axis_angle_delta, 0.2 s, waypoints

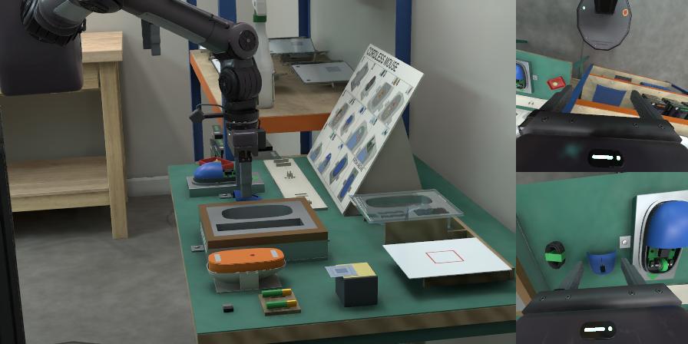R 397 -466 36, 0 0 -100, 14 99 0, 70. L 307 6 258, 0 0 -100, 0 100 0, 110. Base. Camera -25 -2043 535, 27 92 -28, 96 -28 -3

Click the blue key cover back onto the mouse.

right position: 0.1 -0.1 -1.5; rotation: -0.28 0.93 -0.26 0.1
left position: 0.1 0.0 0.0; rotation: 1.00 -0.02 0.06 0.1
base: 0.0 0.0 0.0
